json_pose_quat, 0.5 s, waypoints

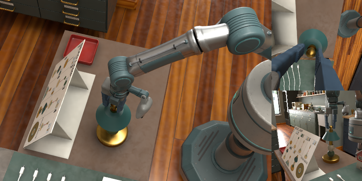R 498 476 1031, -1 -1 -100, -98 -18 1, 37. Base. Camera 187 976 2241, 22 -43 -88, -81 -58 8
{"arm": {"position": [0.498, 0.476, 1.031], "rotation": [0.006, 0.769, -0.639, -0.003], "gripper": 0.037}, "base": [0.000, 0.000, 0.000]}

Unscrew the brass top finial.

{"arm": {"position": [0.505, 0.492, 1.031], "rotation": [0.005, 0.288, -0.957, 0.002]}}
